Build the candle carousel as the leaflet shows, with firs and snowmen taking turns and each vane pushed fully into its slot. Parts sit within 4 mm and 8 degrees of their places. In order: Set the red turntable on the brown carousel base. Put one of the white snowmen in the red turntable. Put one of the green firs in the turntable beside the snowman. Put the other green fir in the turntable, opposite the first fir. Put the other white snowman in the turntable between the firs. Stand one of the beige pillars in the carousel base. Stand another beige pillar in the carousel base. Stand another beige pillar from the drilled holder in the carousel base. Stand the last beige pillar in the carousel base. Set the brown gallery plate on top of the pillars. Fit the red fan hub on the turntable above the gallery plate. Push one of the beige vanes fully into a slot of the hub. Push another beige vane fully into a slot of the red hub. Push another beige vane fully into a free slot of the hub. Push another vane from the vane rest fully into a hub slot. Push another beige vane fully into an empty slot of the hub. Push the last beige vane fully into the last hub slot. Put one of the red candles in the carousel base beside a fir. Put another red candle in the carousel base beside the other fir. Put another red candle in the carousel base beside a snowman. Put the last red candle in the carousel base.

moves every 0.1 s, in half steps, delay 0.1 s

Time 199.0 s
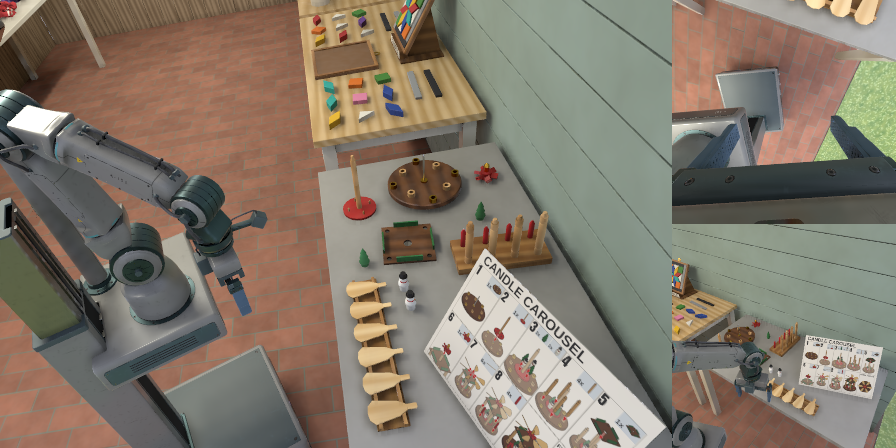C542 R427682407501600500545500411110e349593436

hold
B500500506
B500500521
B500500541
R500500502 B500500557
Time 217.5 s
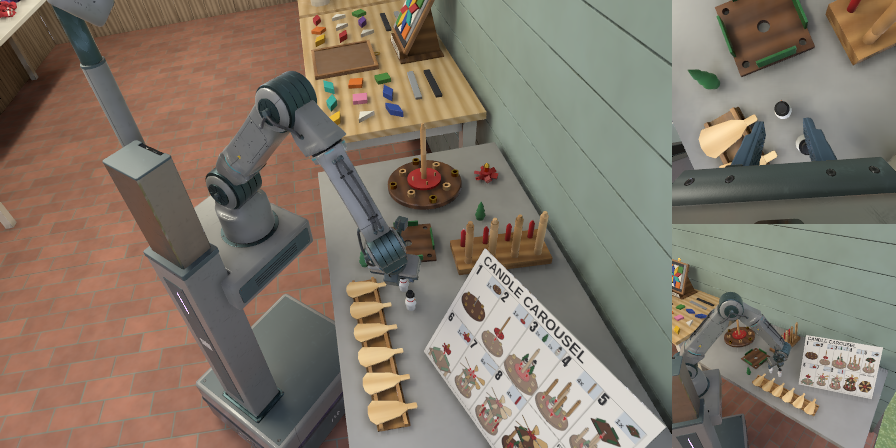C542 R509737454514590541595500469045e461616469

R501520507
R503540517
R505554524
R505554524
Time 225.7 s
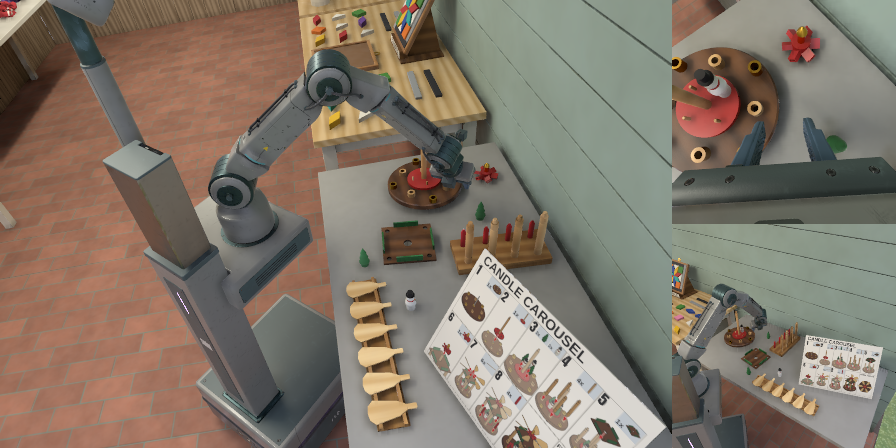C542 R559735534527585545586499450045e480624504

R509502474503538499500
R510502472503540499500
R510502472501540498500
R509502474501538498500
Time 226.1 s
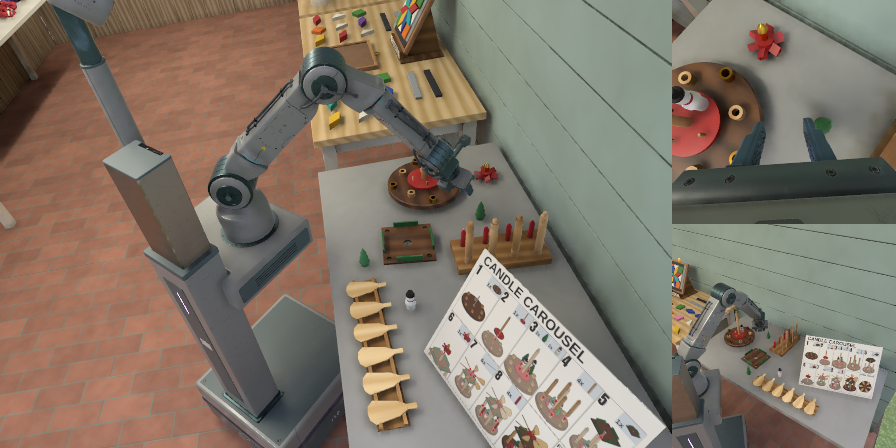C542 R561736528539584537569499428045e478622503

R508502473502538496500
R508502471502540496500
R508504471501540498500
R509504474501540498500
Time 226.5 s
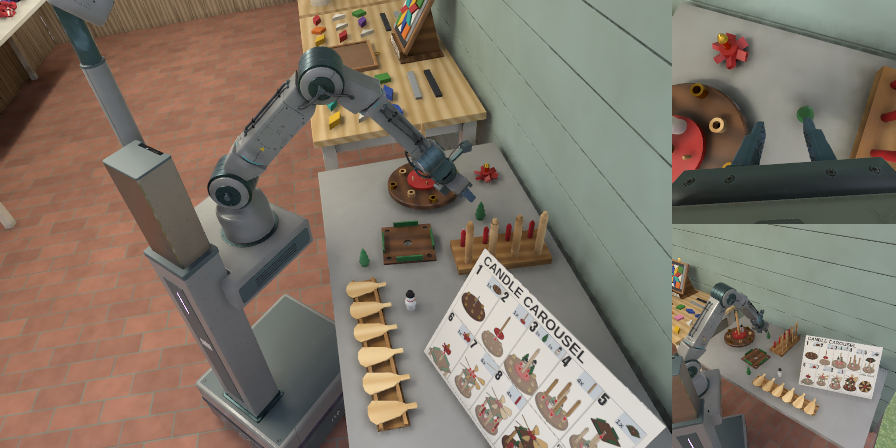C542 R563736523550583525546499411045e476620500

R507504475501536498500
R504502476501530498500
R503500484501522498500e501512452
R502500495e500508470
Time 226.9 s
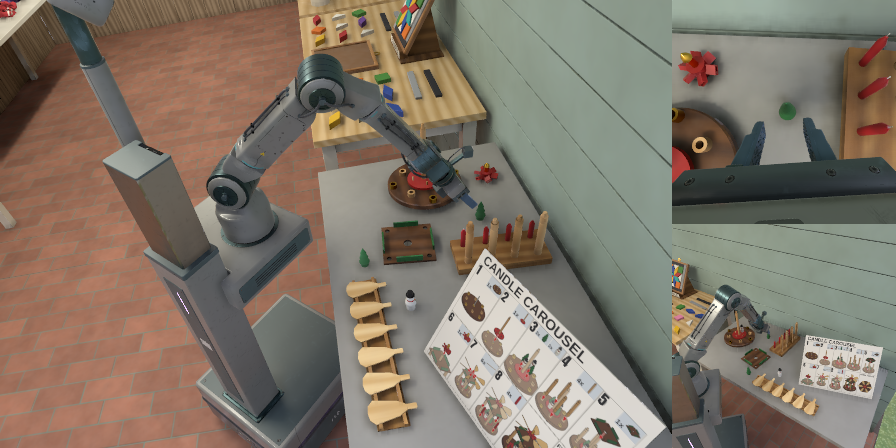C542 R564737518555582513524499403045e477621493

R501498498500504500500
hold
hold
R513518501
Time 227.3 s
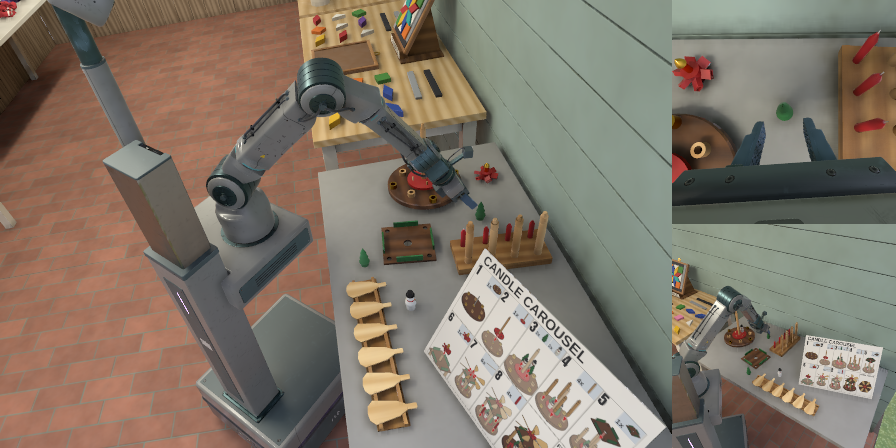C542 R564737517556582511520499402045e477622490

R524536504
R532548507
R534548508
R530542507
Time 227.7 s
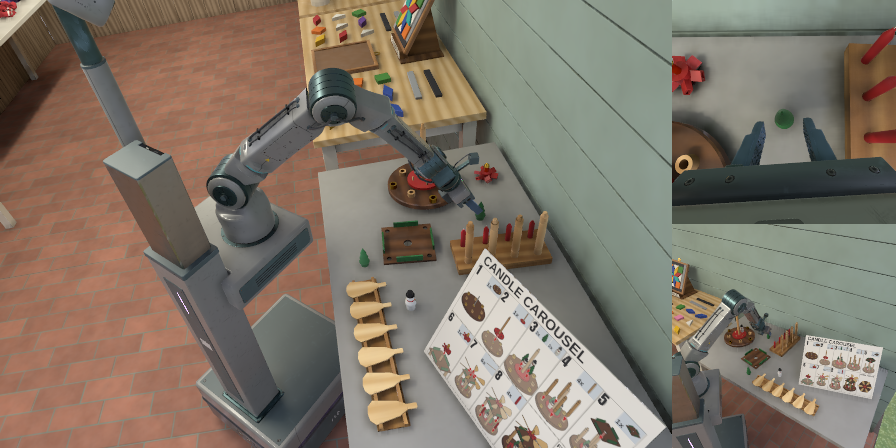C542 R569744518556582511520499402045e481628489

R526536505
R514520502
hold
R500500500
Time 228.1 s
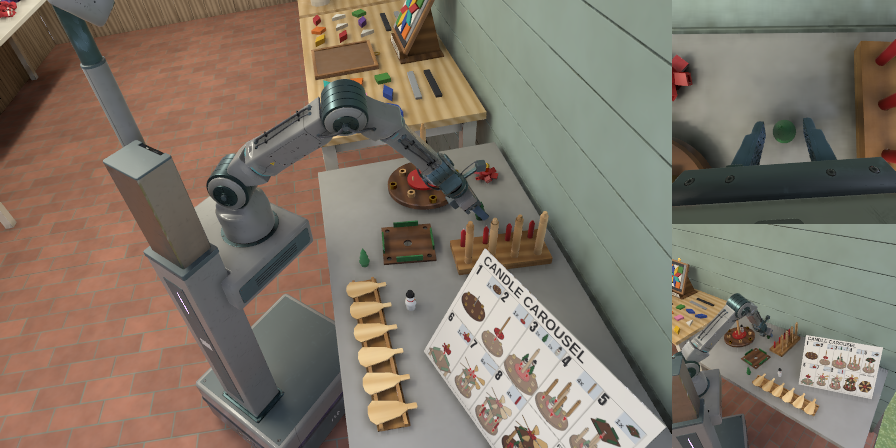C542 R573750519556582511520499402045e487635490

hold
R500500500500500500460
R500498500500500500460
R500498500500500500460
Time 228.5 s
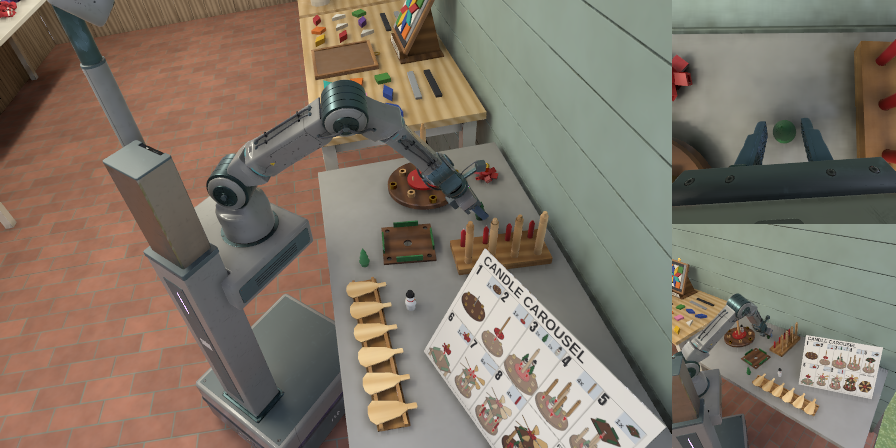C542 R573750519556582511520499402027e487635489

hold
R500498500
R497482501e492488499
R492464503500502500500e483472510
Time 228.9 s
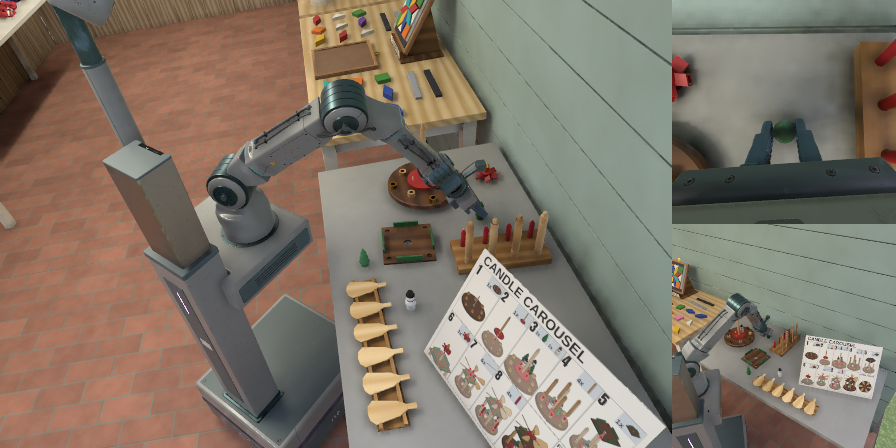C542 R573750519556582511520499402025e487635490

R471452511500508500500e471456511
R446450522500516500500e461448509
R424454534500524500500
R411460539500528500500
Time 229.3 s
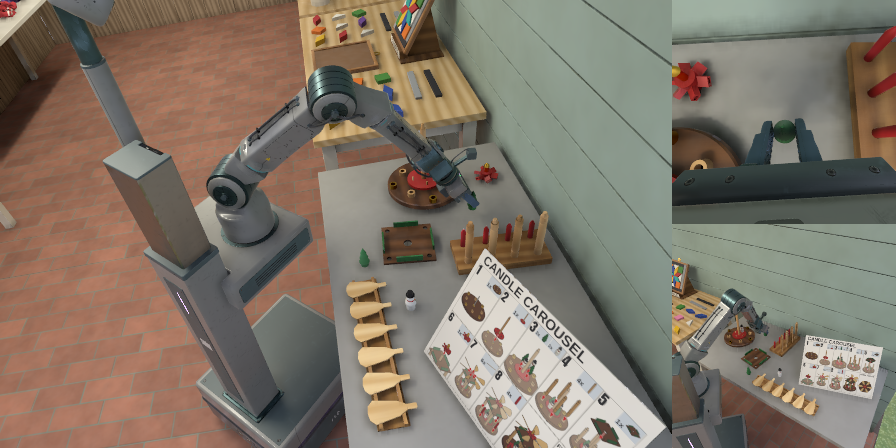C542 R566740522557582507513499401025e481627491

R406468546500530500500
R406474550499530502500e465460539
R407480557499532502500e473470547
R411484563499534502500e478478554
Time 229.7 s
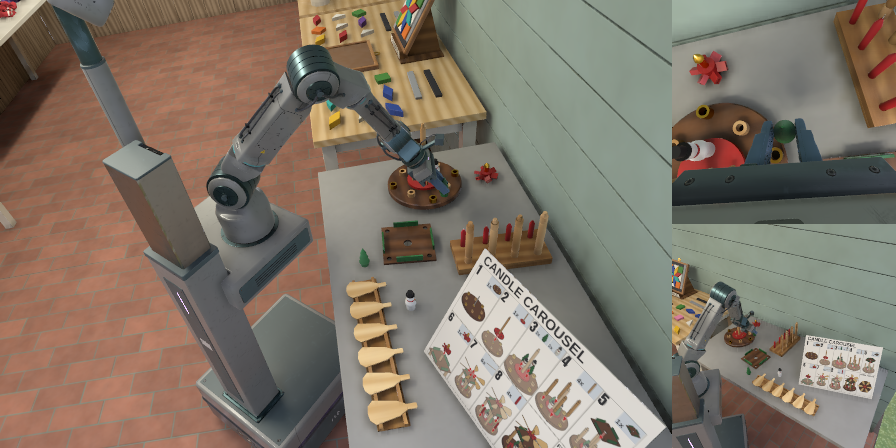C542 R547733532557582495491500400025e473617496

R418490573499536502500e490490563
R430496580499536502500e503502567
R450504587500538500500e519520572
R476506590500538500500e531536573
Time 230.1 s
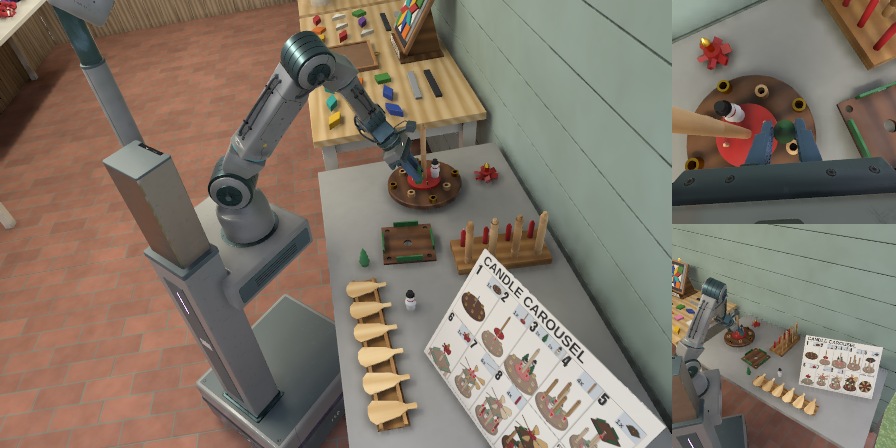C542 R531731547554582480467499406025e470615508

R506508590499538502500e541552571
R532510582499534502500
R541510562500526500500
R536506538501516498500
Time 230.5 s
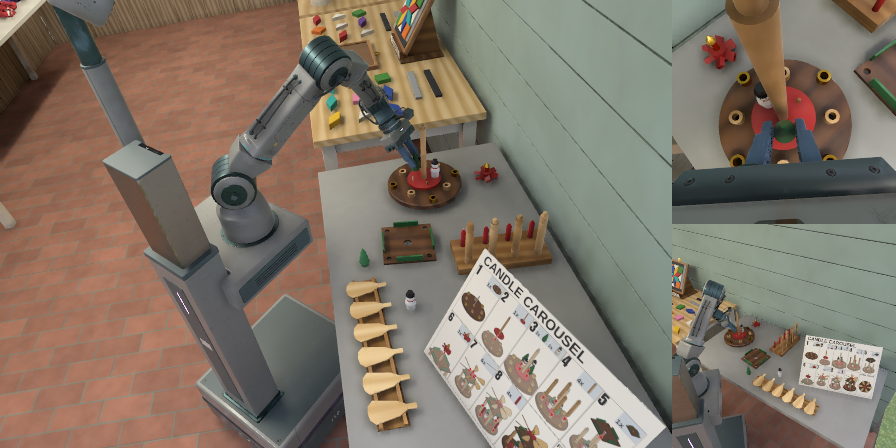C542 R533733564546582467444498417025e478624523

R521502518501508498500
hold
hold
hold
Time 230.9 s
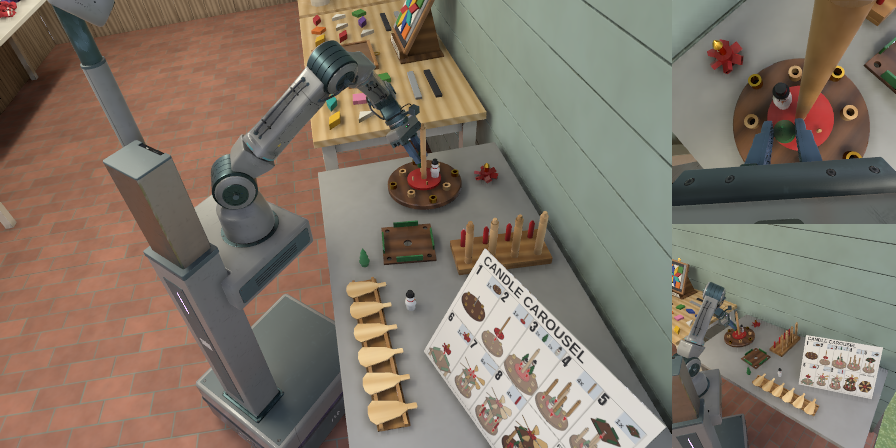C542 R537734568545582464439499421025e481629527

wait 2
R500508500
R500516500
R500522500
R500520500
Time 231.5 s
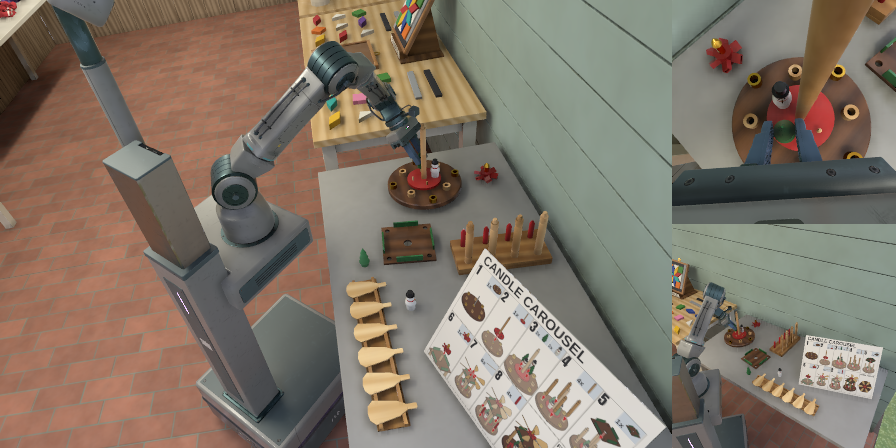C542 R537736568545582465439499420025e482630528

R500518500
R499516502
R499510502
hold
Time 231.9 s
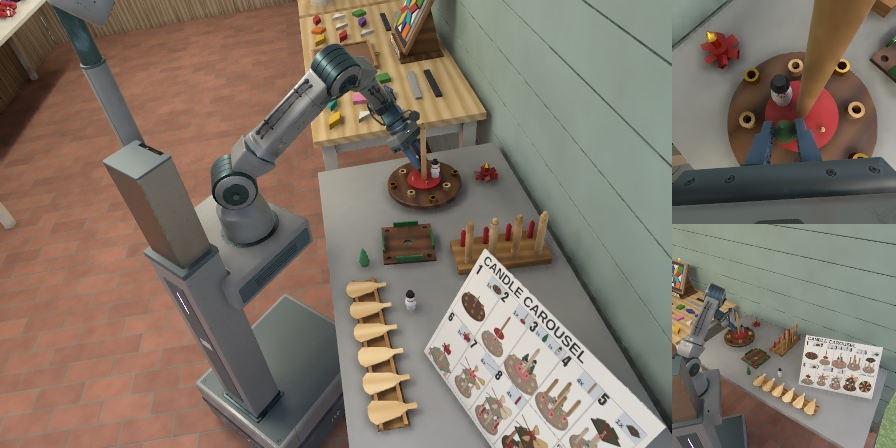C542 R537739568545582464439499420025e483632529

R500502500
hold
R500502500502500501517
hold
hold
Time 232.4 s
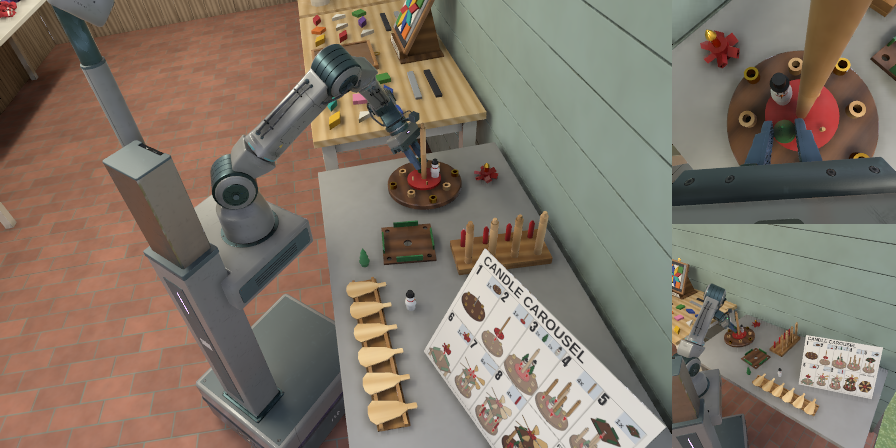C542 R537740568545582465439499420025e483632529

hold
hold
hold
R490482507
R479466513500498500500
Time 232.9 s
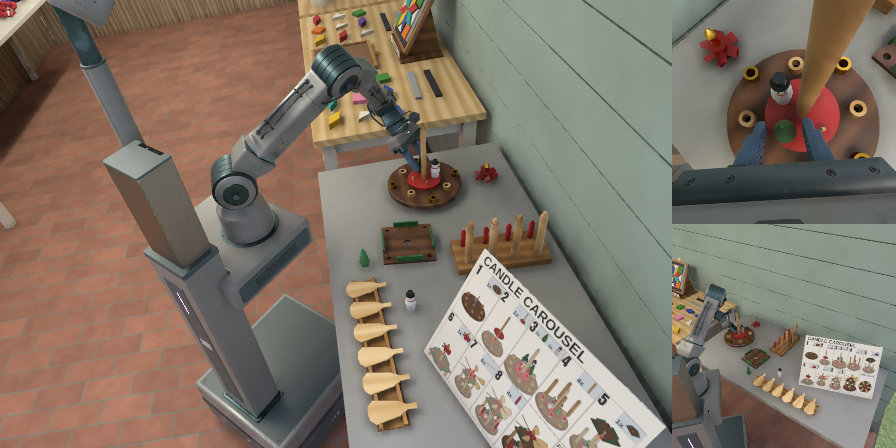C542 R537740568545582465439499420042e483632529

R468456508500492500500
R466460494500484500500
R464468473501474503500
R463476460501464503500
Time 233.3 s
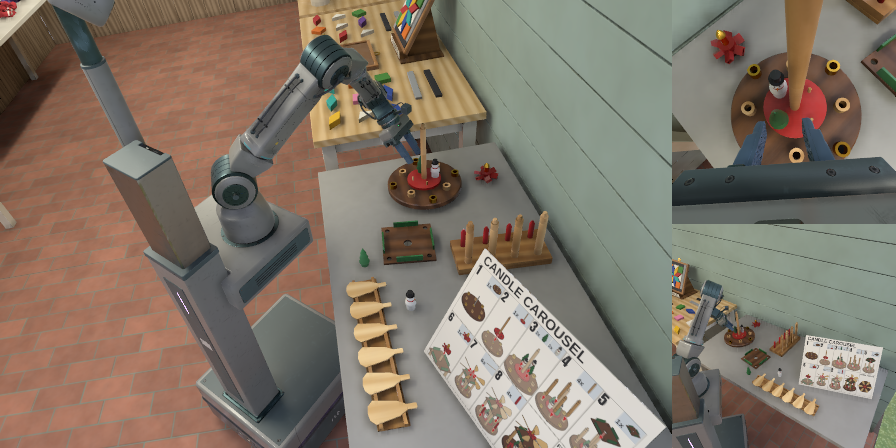C542 R530732568548582469446500416042e478625527

R465484450501460503500e461448439
R469490447501460503500
R471494446500460504500
R474496445500460504500
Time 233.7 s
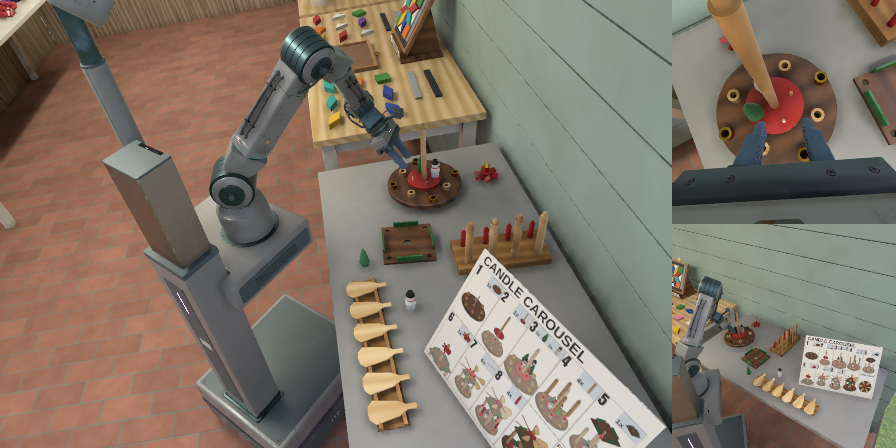C542 R524729558553584484471499404042e470615515

R477496444501460503500
R477498442501460503500
R480500441499460502500
R481502439498460504500e462480448
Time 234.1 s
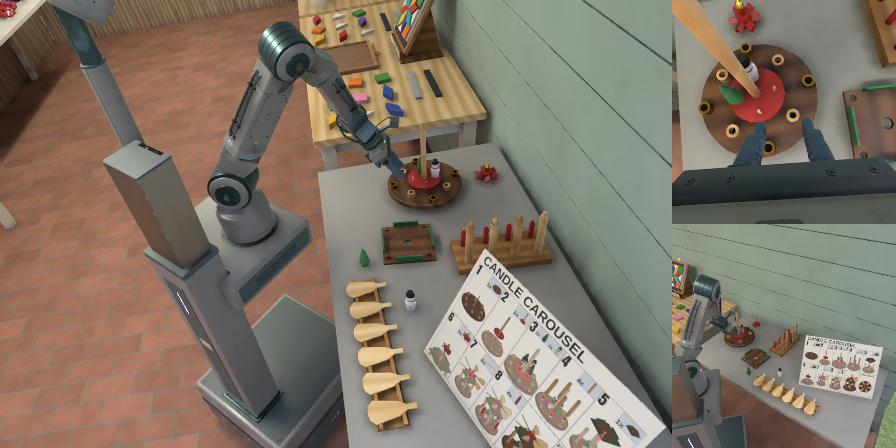C542 R519728547553585500500500400042e460607505

R481502439500460504500e465484445
R479502438500460504500e469488442
R479502438499460502500e472494440
R479506438499460502500e473500431
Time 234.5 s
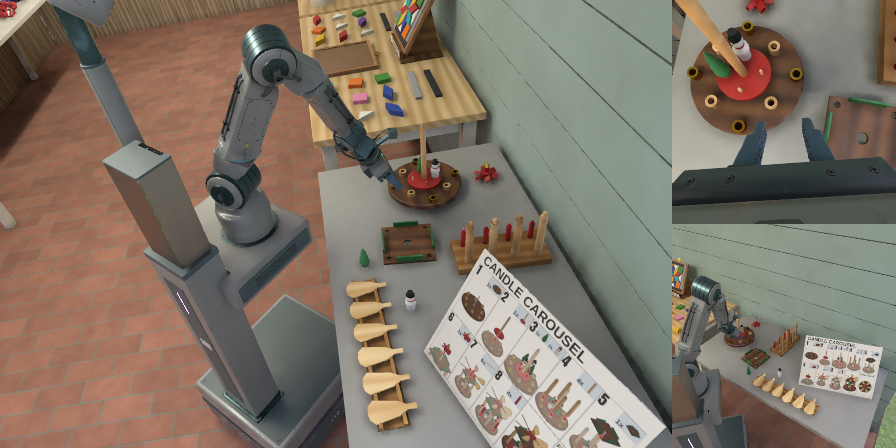C542 R515728534549586514529499404042e453603495

R477506438498460504500e474504425
R475506437498460504500e473508423
R475506437499460502500
R474506436499460502500
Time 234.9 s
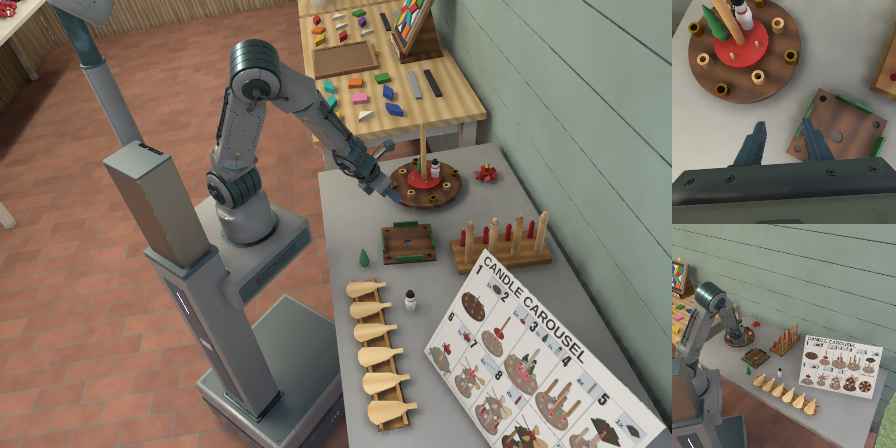C542 R510729521542587527555499416042e447604480

R472506435499460502500
R472508435497460501500
R470510434497460501500
R467510435497460503500
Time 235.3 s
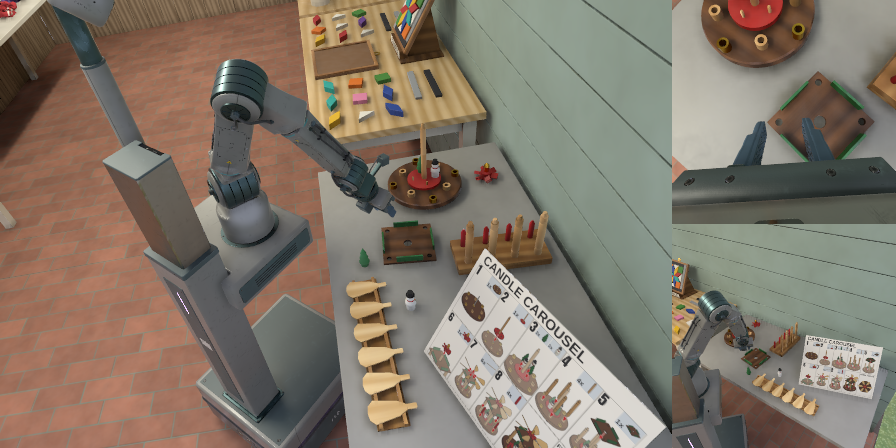C542 R504731508532588536576499436042e441606466

R463510436497460503500
R463510436497460503500
R463510436497460501500
R463510436497460501500
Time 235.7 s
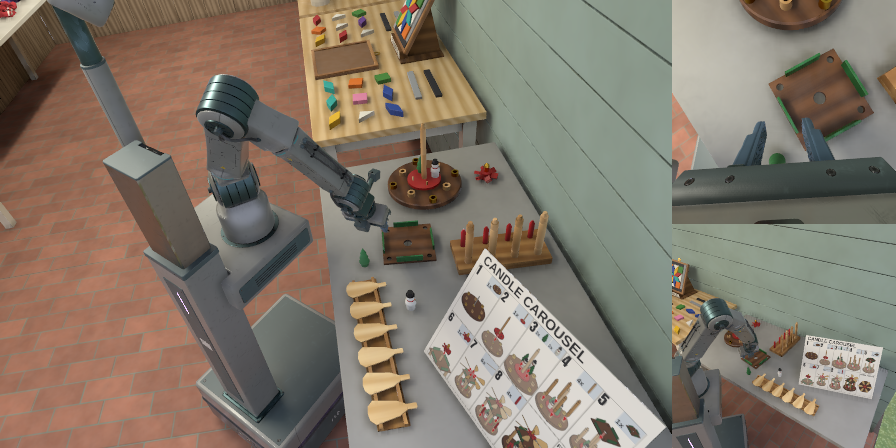C542 R496733494519589542592499460042e435609458

R460510437497460501500
R462510437497462501500
R468510449497470501500
R476506465497478501500
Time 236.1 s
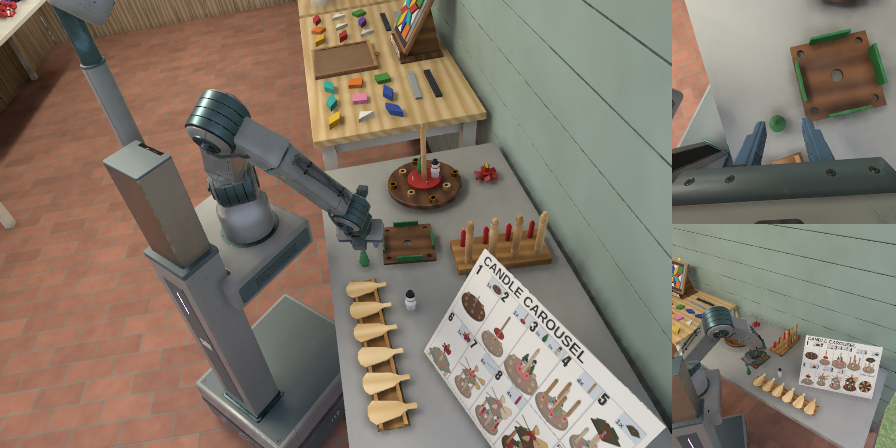C542 R488735481507590544599499487042e431612451

R488502484497488501500
hold
hold
hold
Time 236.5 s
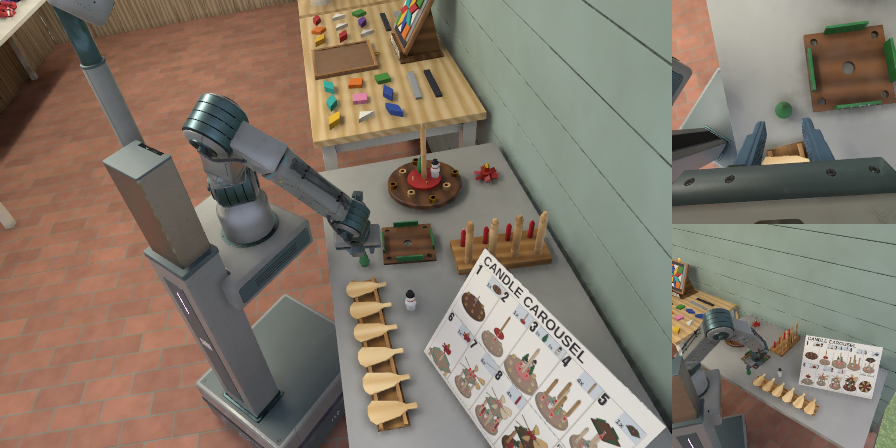C542 R486735478503590543600499494042e430613449

R500520509
R500538520
R499552526
R500552524
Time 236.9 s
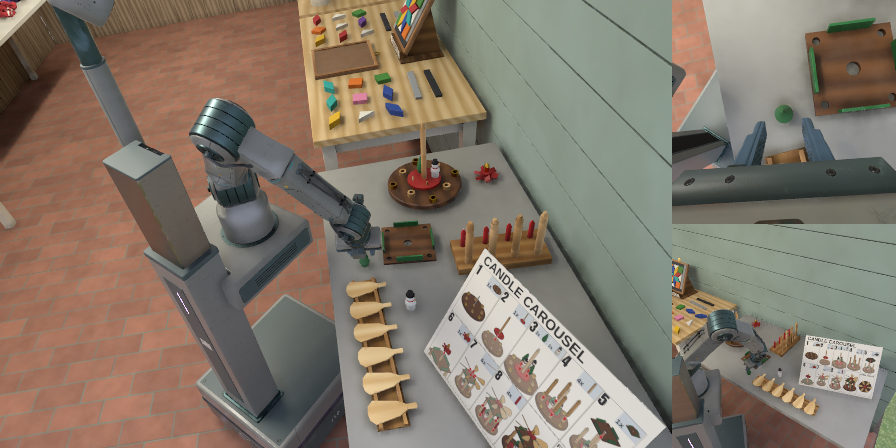C542 R486741481503590543600499494042e433615448

R501548522
R502540521
R501522513
R500508504
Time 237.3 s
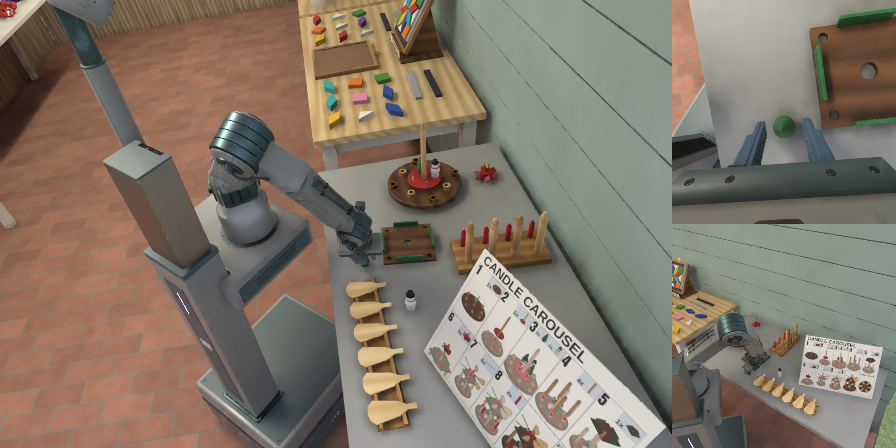C542 R486750485503590543600500494042e441621444

hold
hold
R500498500500500500460
R500498500500500500460
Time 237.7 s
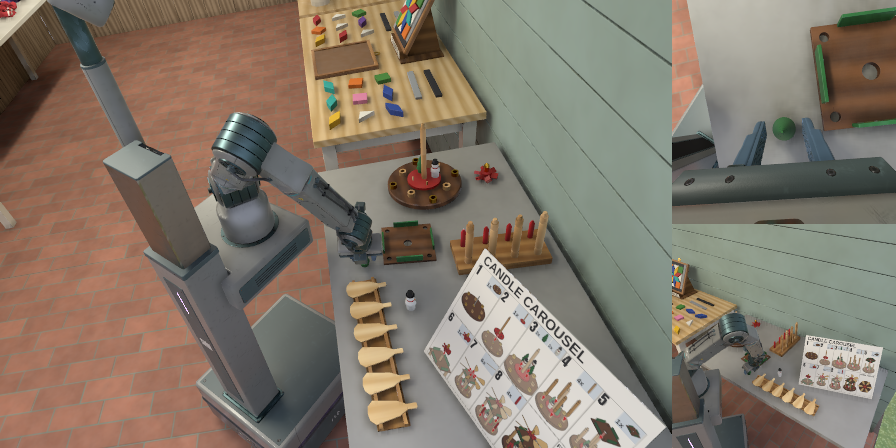C542 R486750485503590543600499494042e442622444

R500500500500500500460
hold
R500498500
R502482501
R506464507500502500500
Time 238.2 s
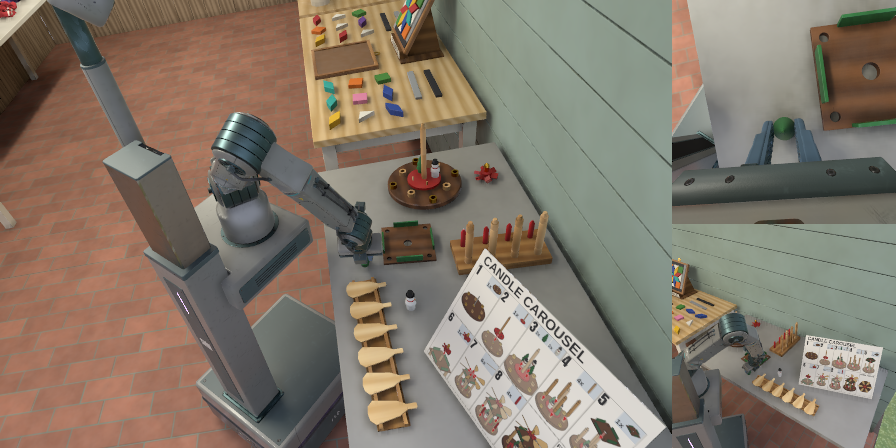C542 R486750485503590543600499494024e442622444

R521452527500506500500
R539452550500512500500
R555460573500518500500
R565468586500522500500
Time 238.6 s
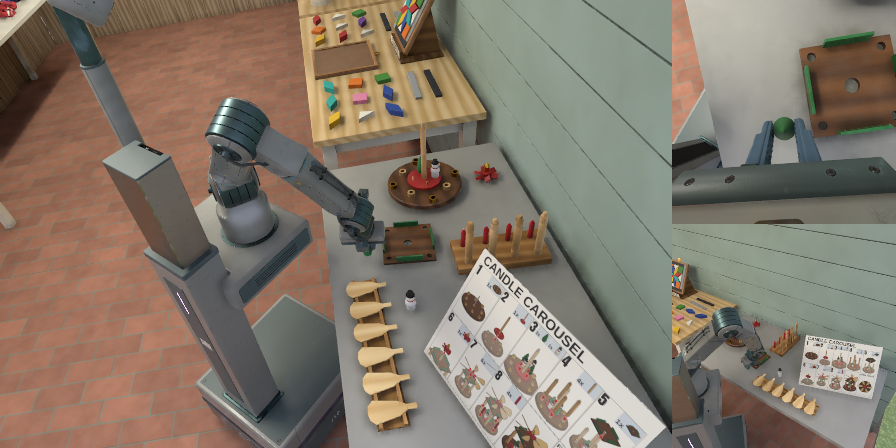C542 R491742490505590543599499490024e440616450

R572476591501524498500
R573480591501524498500
R572486591501522498500
R572488591500522500500
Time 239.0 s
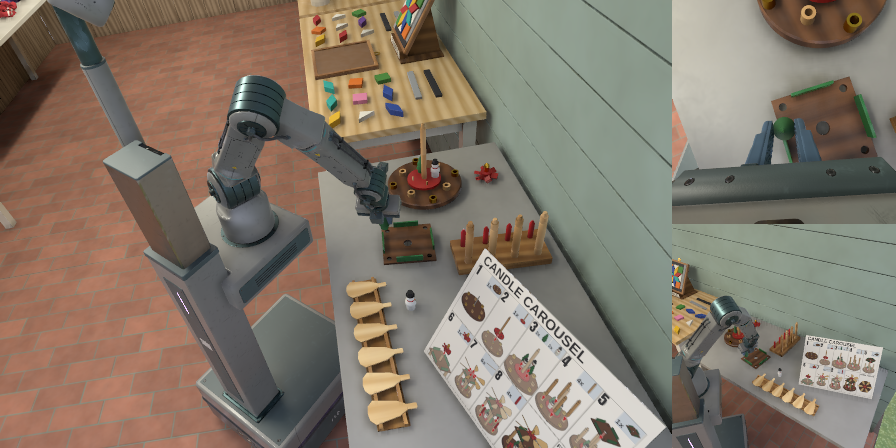C542 R505736508512590541596499474024e449613462

R571492592500524500500
R571494592500524500500
R571498592498524499500
R572498591498524499500
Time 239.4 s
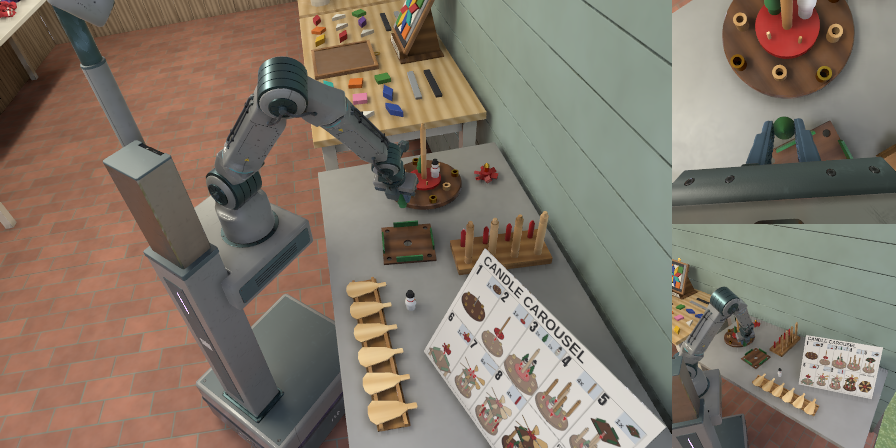C542 R520734527518590539591500458023e461612478

R572498591501522498500
R568498584501522498500
R553498567498518499500
R535498548498514499500
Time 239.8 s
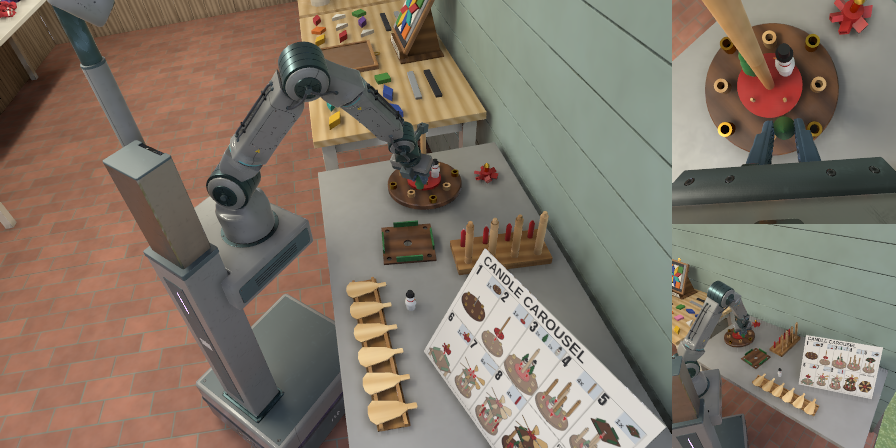C542 R534734546525590535583499444023e469614496

R518498523
hold
R500500500
hold
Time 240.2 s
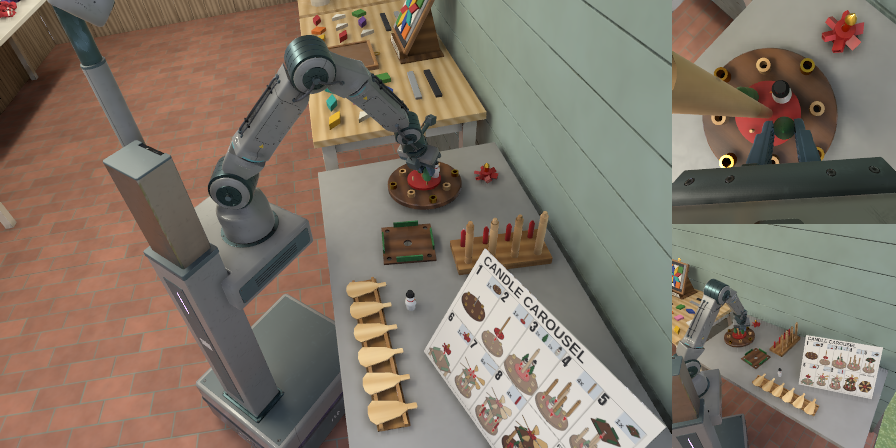C542 R539734552527590533579499439023e471615504

R500502500
R498512499
R499522497497500501500
R499528497
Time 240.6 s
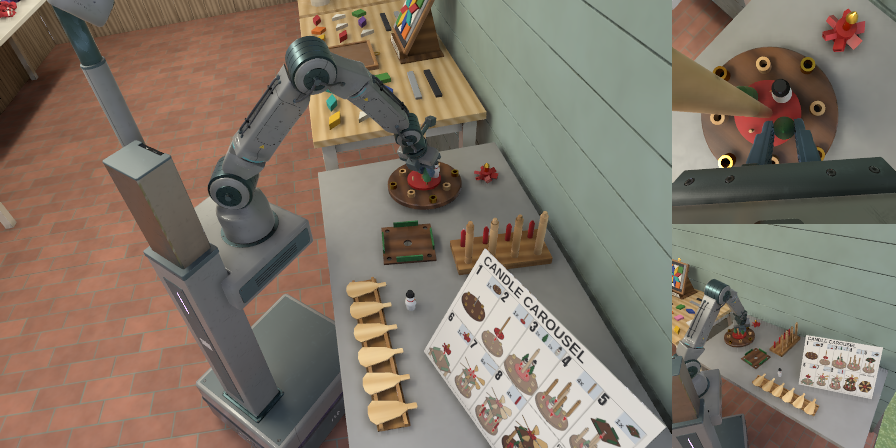C542 R539736552527590533579498439023e472616504

R498526499
R498516499
hold
R500504500499500502500
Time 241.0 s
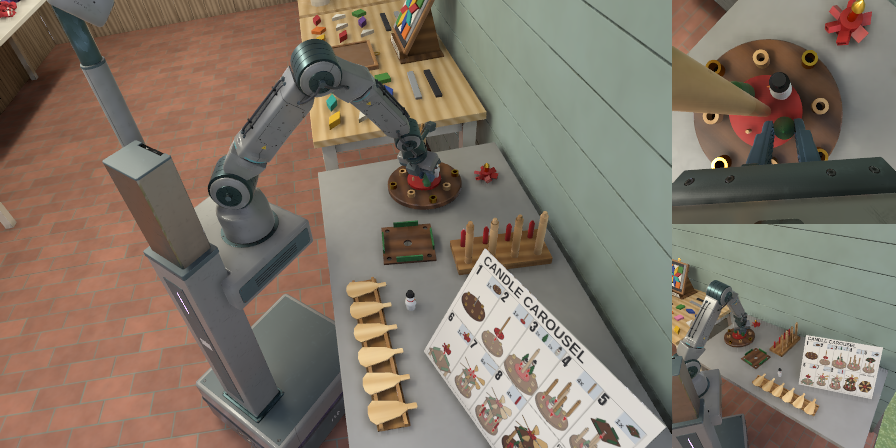C542 R539739552527591532579498439023e474618505

hold
hold
R500504500500500500518
hold
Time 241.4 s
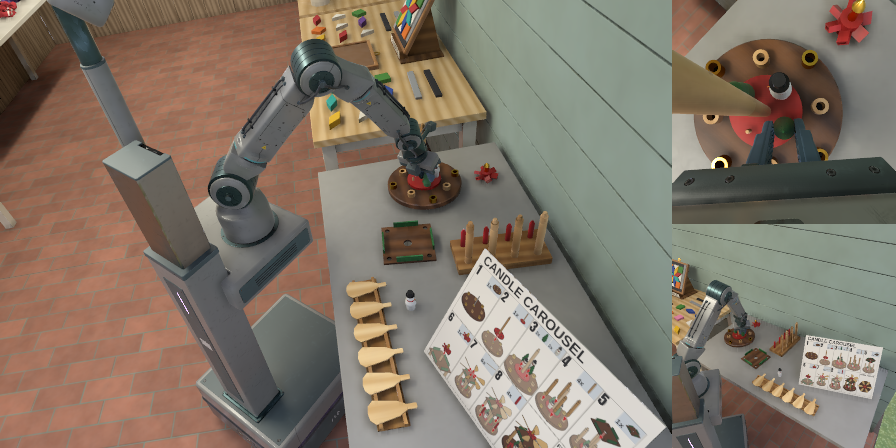C542 R539739552526591532579498439026e474618505

hold
hold
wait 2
R494480493
R488462484
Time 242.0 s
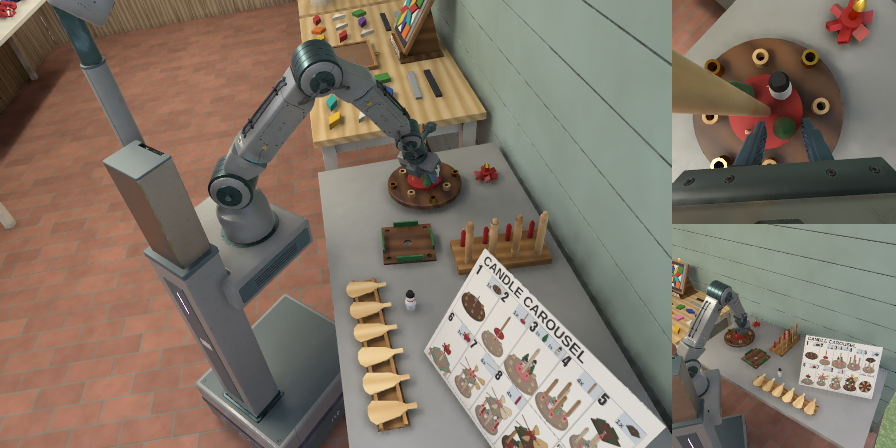C542 R539740552526591532579498439041e474618505

R481454463500504500500
R479462445500508500500
R473476418500514500500
R469488397500518500500
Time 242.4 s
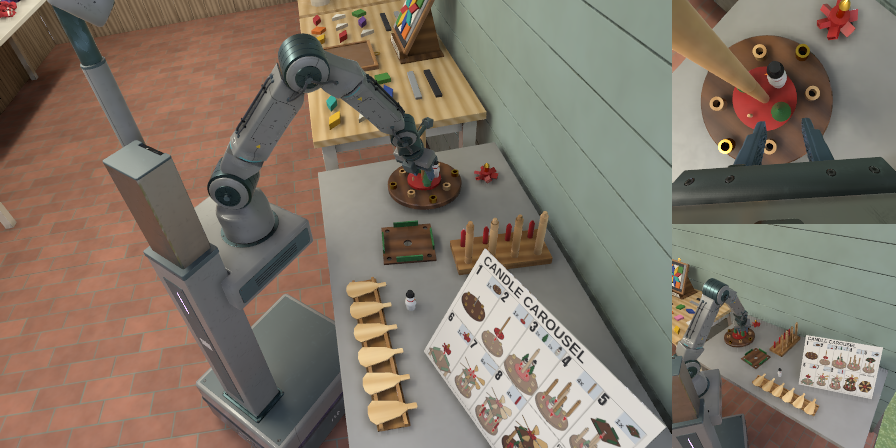C542 R536732545527591531578498437041e467612501

R468498385502522501500
R470504384502522501500
R470508384500522500500
R470508384500522500503
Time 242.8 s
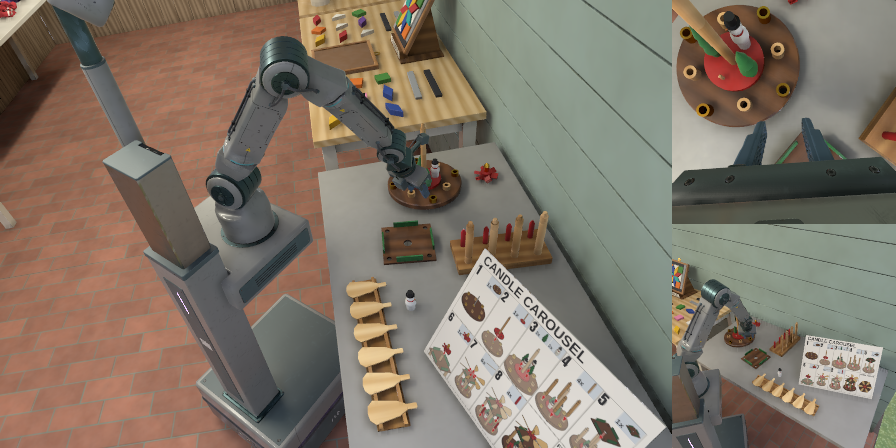C542 R529731523532591528568499427041e459608488

R468508383500522500500
R468510383500522500500
R470510384500522500500
R470510384500524500500
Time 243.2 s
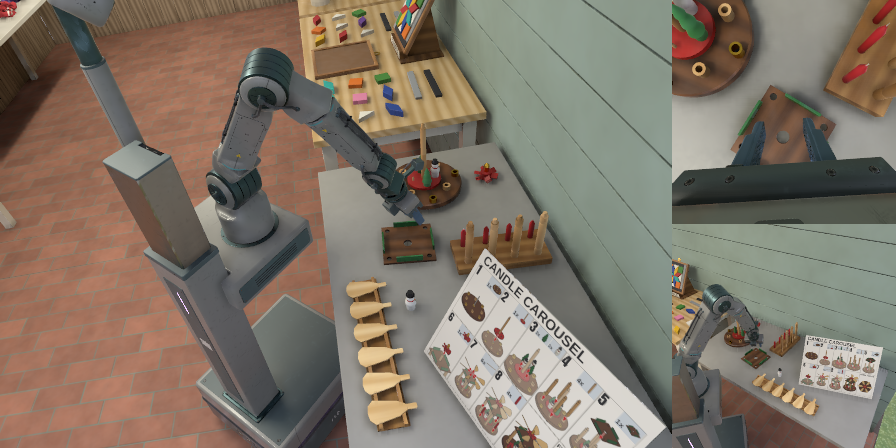C542 R523732499536591523555499417044e451607475

R468510383500522500500
R468510383501522498500
R469510381501522498500
R470510384500524500500
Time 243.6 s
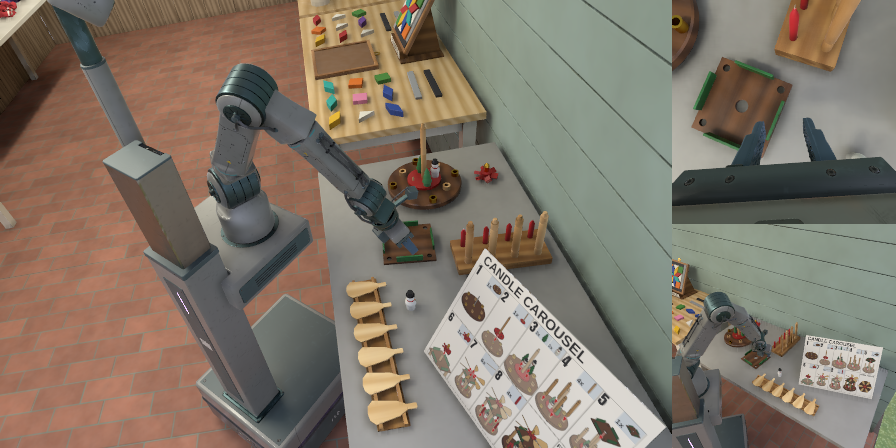C542 R516735475540590517541499409044e443609463

R469510386500522500500
R471510391500522500500
R476508411500518500500
R484504438500512500500
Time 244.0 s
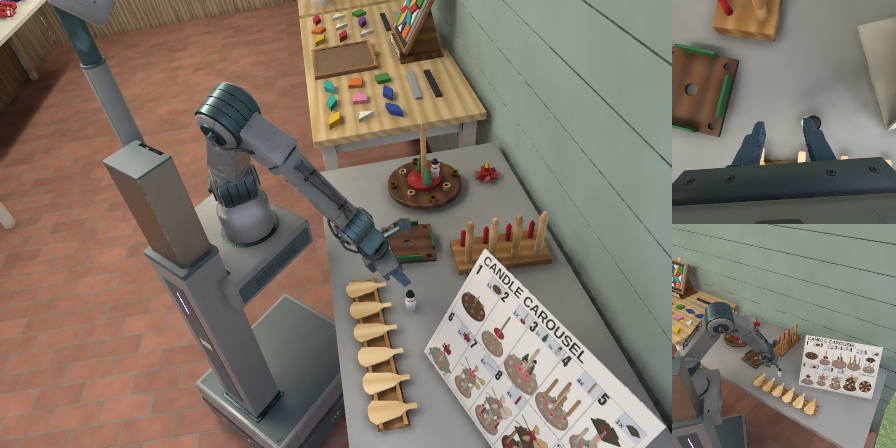C542 R510737451542590511526499404044e435612453

R492502468500506500500
hold
R500500500
hold
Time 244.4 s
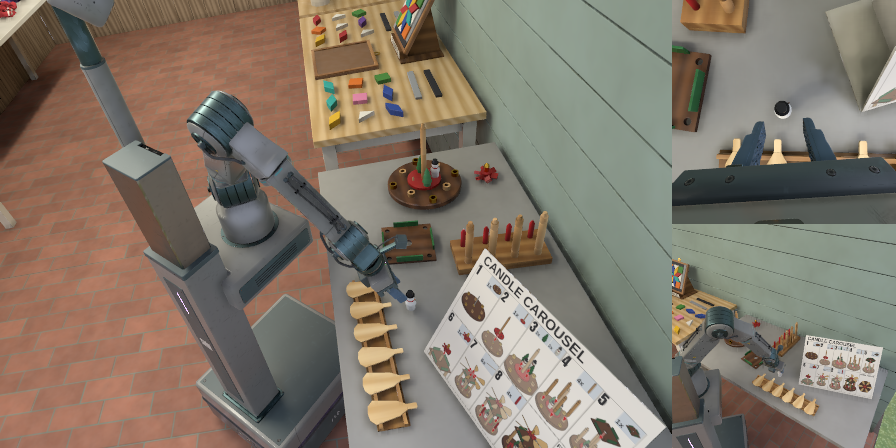C542 R507737442543590509521500402044e432613450

R502504501
R509520504
R517538505
R524550506
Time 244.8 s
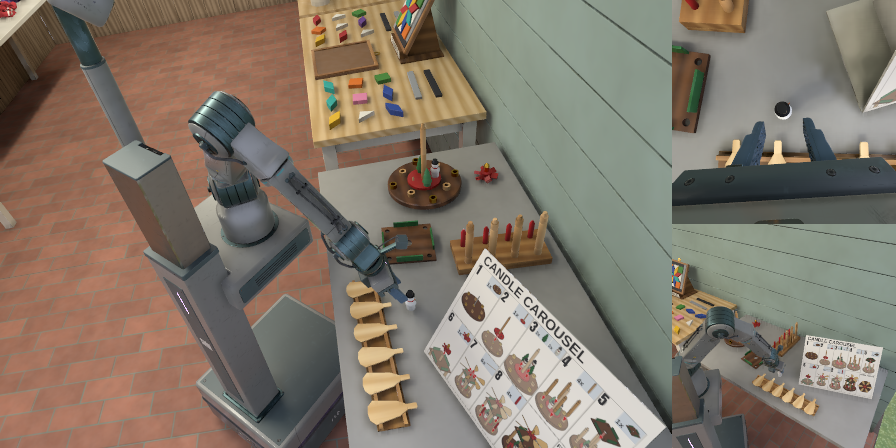C542 R508739443543590509521499402044e433614450

R525554507
R524550506
R520542504
R510524502
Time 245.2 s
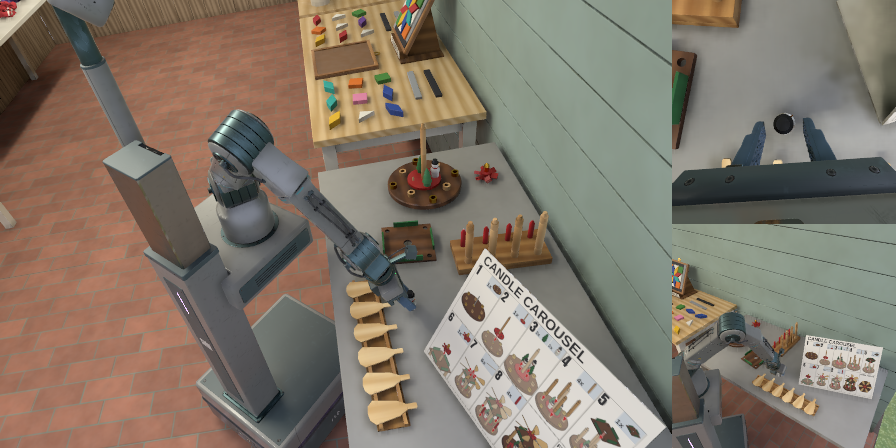C542 R513750444542590509521500402044e441622444

hold
hold
hold
hold
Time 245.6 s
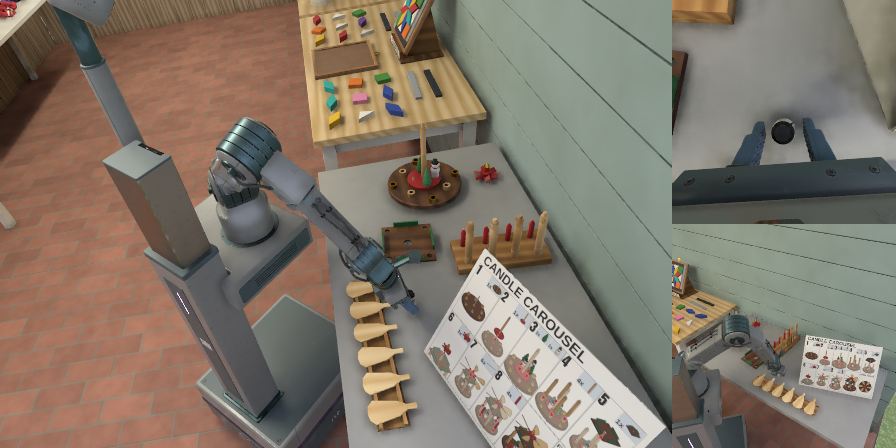C542 R514753444543590509521499402044e443624443

R500500500500500500460
R500500500500500500460
R502500501500500500473
hold
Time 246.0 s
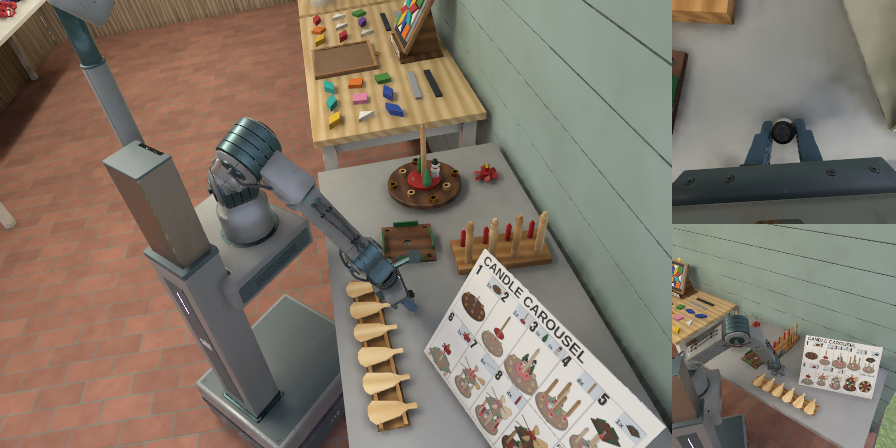C542 R514753444543590509521499402026e443624443

R500492500
R499476502
R503462519
R507456544500502500500
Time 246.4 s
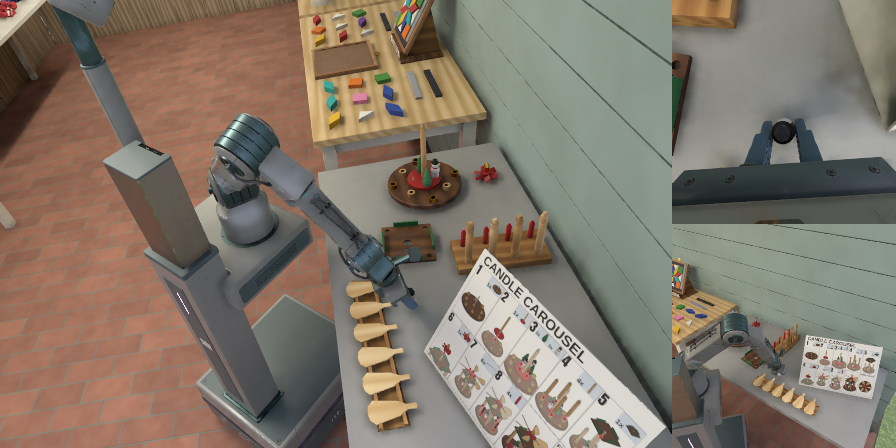C542 R514749445543590508521499402026e443623444

R509460574
R513468595
R515476605500502500500
R515482609
